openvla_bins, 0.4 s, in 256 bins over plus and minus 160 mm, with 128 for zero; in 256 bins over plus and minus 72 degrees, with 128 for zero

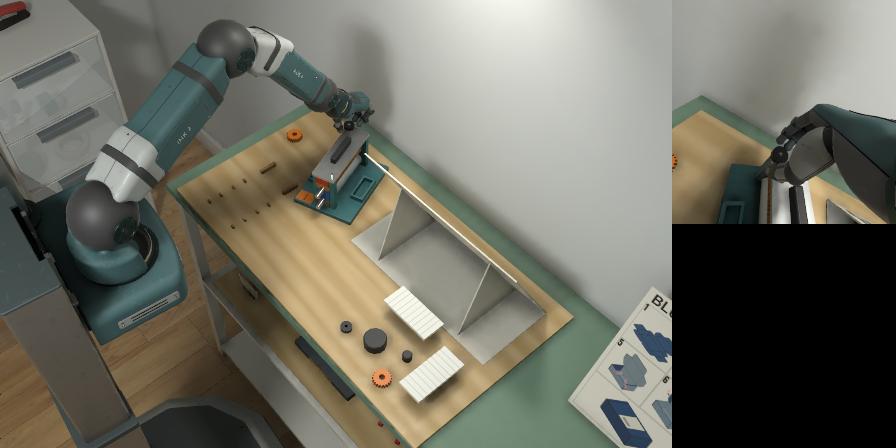R 31 -238 1878, -10 47 88, 81 -47 34, 32, tips 15 23 124, 21 70 125, 4 71 125. Base. Camera 1467, -2 -62 -78

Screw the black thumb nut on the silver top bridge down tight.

127 128 128 117 124 107 85 128 128 128 128 128 128 128 128 128 128 128 128
